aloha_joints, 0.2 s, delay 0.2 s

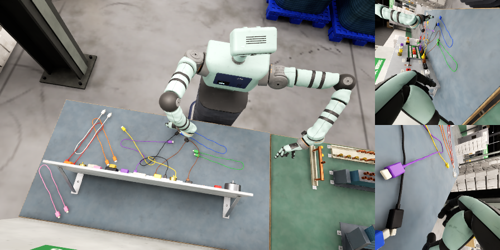R joints 113 38 -146 116 129 -76 173, 302 -287 45, -50 -1 -87, 2 -100 0, 20, tips 14 17 91, 14 62 91, 6 37 62. L joints 21 109 -34 118 148 -29 -92, 436 368 173, 50 8 -86, -17 99 0, 61, tips 13 11 103, 13 -89 104, 6 -36 62. Torso joints 236. Base. Camera 767 -200 1290, -36 0 -93, -15 99 6
[0.366, 1.907, -0.598, 2.051, 2.577, -0.500, -1.611, 0.75, 0.013, 0.011, 0.103, 0.013, -0.089, 0.104, 0.006, -0.036, 0.062, 1.978, 0.670, -2.541, 2.032, 2.260, -1.328, 3.025, 0.25, 0.014, 0.017, 0.091, 0.014, 0.062, 0.091, 0.006, 0.037, 0.062, 0.236, 0.000, 0.000, 0.000]

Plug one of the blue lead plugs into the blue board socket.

[0.365, 1.910, -0.597, 2.054, 2.581, -0.498, -1.614, 0.75, 0.013, 0.010, 0.103, 0.012, -0.088, 0.104, 0.006, -0.036, 0.062, 2.085, 0.416, -2.562, 2.163, 2.044, -1.220, 3.010, 0.25, 0.014, 0.017, 0.090, 0.014, 0.062, 0.091, 0.006, 0.036, 0.062, 0.236, 0.000, 0.000, 0.000]
